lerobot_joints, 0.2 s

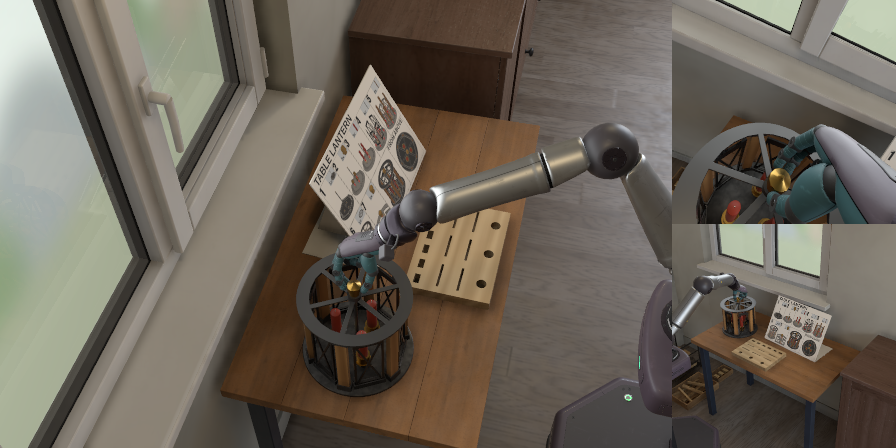R joints 18 46 40 71 -38 33 38, 732 103 239, 3 26 -96, 100 -9 0, 26, tips 15 24 125, 24 65 126, 7 65 126, -10 40 66, -21 39 60. Torso joints 586. Base. Camera 410 1055 1631, 22 -60 -77, -96 -28 -5
{"j1.pos": 18.3, "j2.pos": 46.4, "j3.pos": 40.2, "j4.pos": 71.5, "j5.pos": -38.3, "j6.pos": 33.0, "j7.pos": 37.9, "grip.pos": 27, "thumb_x.pos": 14.9, "thumb_y.pos": 23.7, "thumb_z.pos": 124.9, "index_x.pos": 23.7, "index_y.pos": 65.0, "index_z.pos": 125.8, "middle_x.pos": 6.6, "middle_y.pos": 64.6, "middle_z.pos": 126.0, "ring_x.pos": -9.7, "ring_y.pos": 40.1, "ring_z.pos": 66.0, "little_x.pos": -21.3, "little_y.pos": 38.9, "little_z.pos": 59.5, "t1.pos": 585.9, "forward.pos": 0.0, "left.pos": 0.0, "turn_left.pos": 0.0}

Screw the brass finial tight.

{"j1.pos": 16.2, "j2.pos": 45.2, "j3.pos": 37.4, "j4.pos": 71.9, "j5.pos": -39.0, "j6.pos": 33.3, "j7.pos": 42.3, "grip.pos": 8, "thumb_x.pos": 16.9, "thumb_y.pos": 47.7, "thumb_z.pos": 117.9, "index_x.pos": 22.7, "index_y.pos": 52.0, "index_z.pos": 121.8, "middle_x.pos": 5.6, "middle_y.pos": 55.6, "middle_z.pos": 121.0, "ring_x.pos": -9.7, "ring_y.pos": 40.1, "ring_z.pos": 63.0, "little_x.pos": -20.3, "little_y.pos": 38.9, "little_z.pos": 56.5, "t1.pos": 585.9, "forward.pos": 0.0, "left.pos": 0.1, "turn_left.pos": 0.0}
